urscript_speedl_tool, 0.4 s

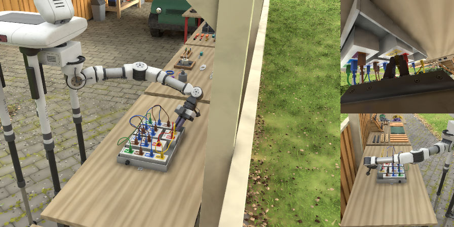R 51 941 1542, -51 71 -49, 69 -1 -72, 12. Base. Camera 1026, 1 48 88, 100 -2 0

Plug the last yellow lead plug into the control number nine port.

speedl(in_tool([0.021, 0.000, 0.020, 0.00, 0.00, 0.00]), a=5)
rq_move(255)
set_base([0.000, 0.000, 0.000])
